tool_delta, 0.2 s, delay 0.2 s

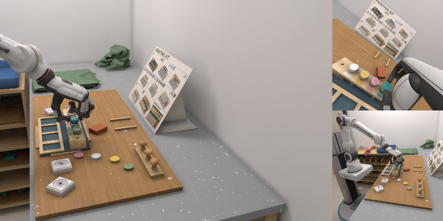R -318 532 1091, 2 100 1, 93 -3 36, 14, tips 24 41 154, 25 90 156, 9 64 92, -14 60 82, -31 58 74. Base. Camera 1416, 2 40 92, 100 -4 0

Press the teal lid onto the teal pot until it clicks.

R499500506500500500486t501504499i500496499m500500500r500500500l501500501 B500500500
